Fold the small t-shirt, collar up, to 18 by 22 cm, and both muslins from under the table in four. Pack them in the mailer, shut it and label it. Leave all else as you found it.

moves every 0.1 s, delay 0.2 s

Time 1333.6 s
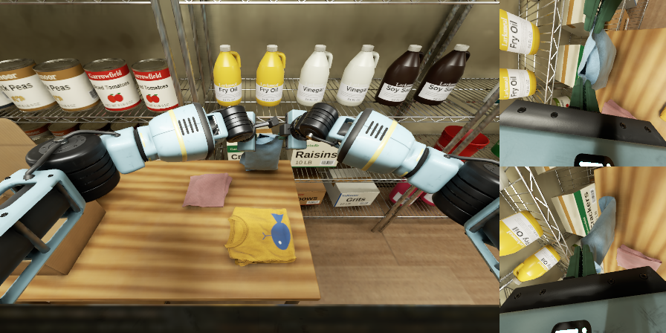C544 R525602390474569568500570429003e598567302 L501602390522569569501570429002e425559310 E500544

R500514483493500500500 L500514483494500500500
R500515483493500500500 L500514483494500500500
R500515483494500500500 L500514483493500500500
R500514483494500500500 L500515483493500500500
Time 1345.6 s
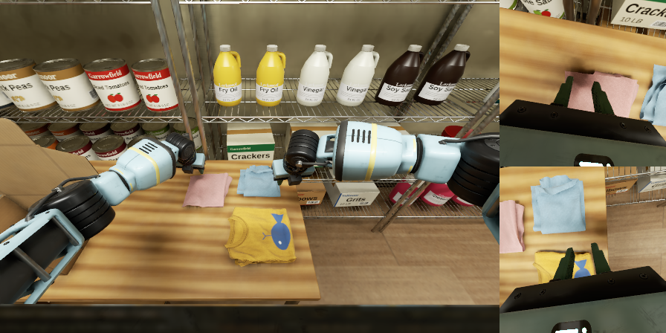C544 R529626359499594535598494519032e595554305 L439649394500593538600501498036e417582302 E500544

R500500499500499499500 L499502500
hold
hold
L499500500
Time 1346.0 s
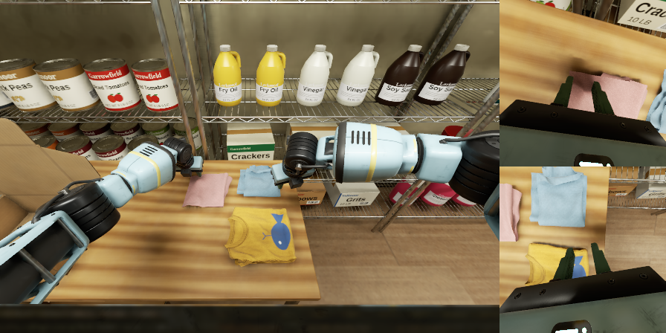C544 R528626358500594534596491525032e595553305 L438652395500593537600500501036e418582302 E500544

hold
L500501500
L500503500
L501506500
L501508500
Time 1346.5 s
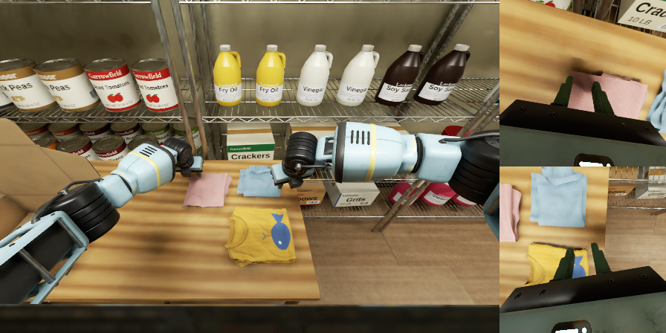C544 R528625358500594534597491525032e595553305 L438652395500593537600500501036e418582302 E500544

L502509500
L501509500
L501508500
L501506500
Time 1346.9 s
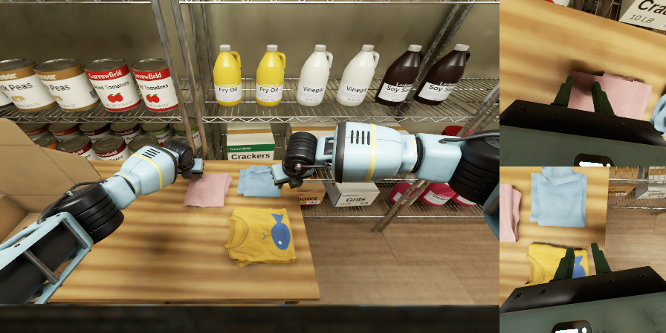C544 R528625358500594534597491524032e595553305 L438656395500593537600500501036e421583302 E500544

L501504500
hold
hold
hold
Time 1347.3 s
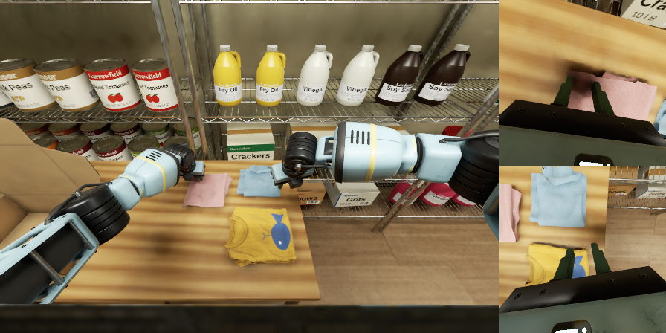C544 R528625358500594534597491524032e595553305 L439658395500593537600500501036e423584302 E500544

hold
L500501500
L500503500
L500504500
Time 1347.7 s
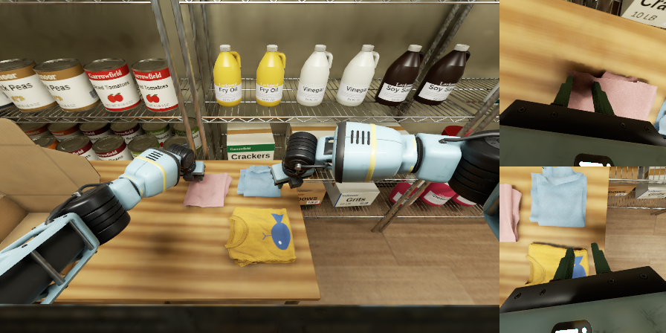C544 R528625358500594534597491524032e595553305 L439658395500593537600500501036e423584302 E500544

L500504500
L501503501
L501503500
L500504500
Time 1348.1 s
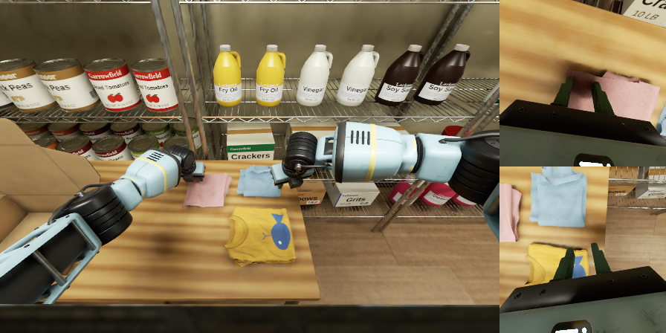C544 R528625358500594534597491524032e595553305 L438659395500593537600500501036e424584303 E500544

hold
hold
hold
hold
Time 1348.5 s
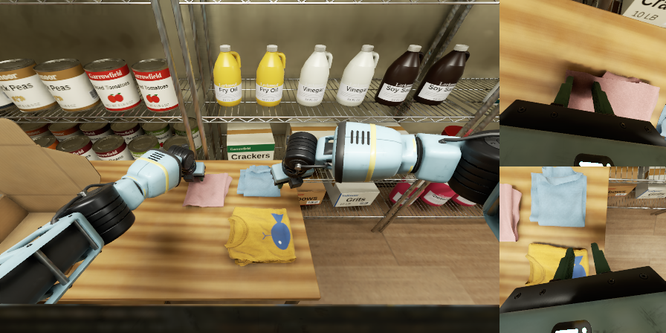C544 R528626358500594534597491524032e595553306 L439659395500593538600500501036e425584303 E500544

hold
hold
L500504499500500500491
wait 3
L498504500499500501492
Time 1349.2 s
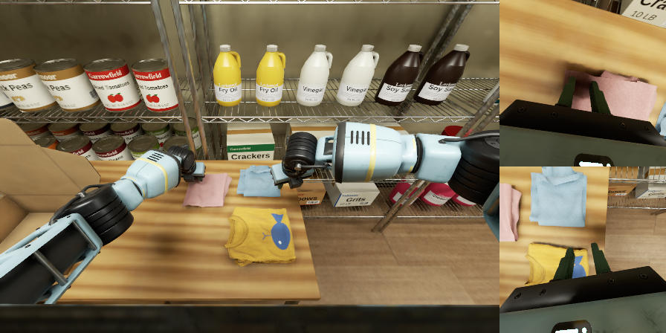C544 R528626358500594534597491524032e595553306 L439659395501593538600499500027e424585303 E500544

hold
hold
hold
L498505499500499501492
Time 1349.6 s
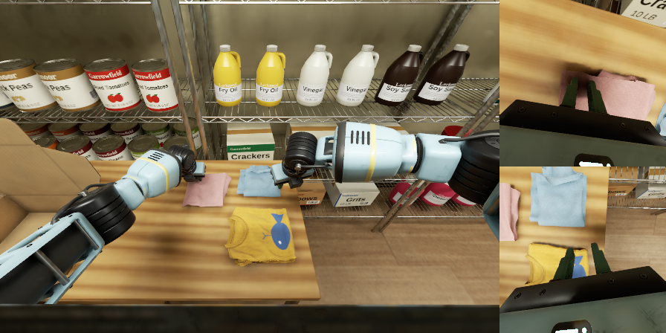C544 R528625358500594534597491524032e595553306 L439659395501593537600499500019e425584303 E500544

hold
hold
L498504499
L498504499499500501494
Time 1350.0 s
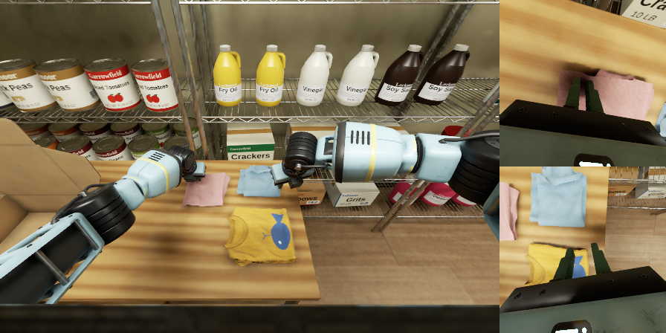C544 R528625358500594534597491524032e595553306 L439659395500593538600499501012e425584303 E500544

L497505499499500501494
L497505499500500500495
hold
hold
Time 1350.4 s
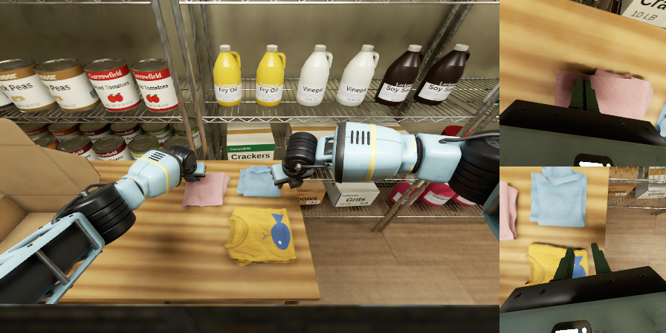C544 R528625358500594534597491524032e595553306 L439659395500593538600500501000e425584303 E500544

L498504499499500501500
hold
L498505499
hold
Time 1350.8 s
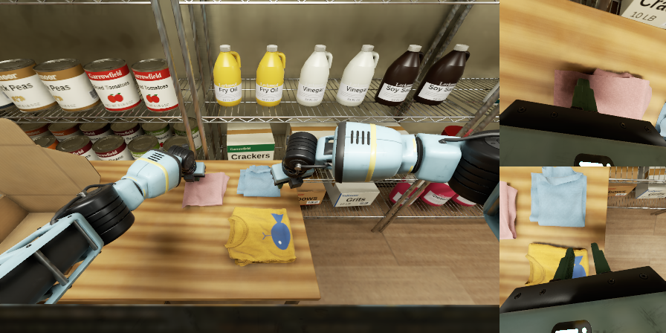C544 R528625358500594534597491524032e595553306 L439659395500593538600499500000e425584303 E500544

hold
hold
L498504498
L498503498
L498502499
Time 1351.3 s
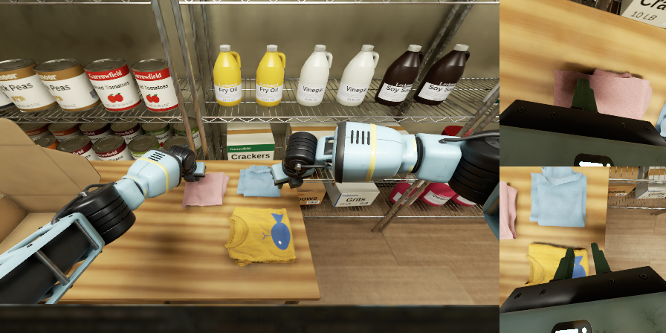C544 R528625358500594534597491524032e595553306 L439659395500593538600500500000e424584303 E500544

L498501499
hold
L499500499
hold
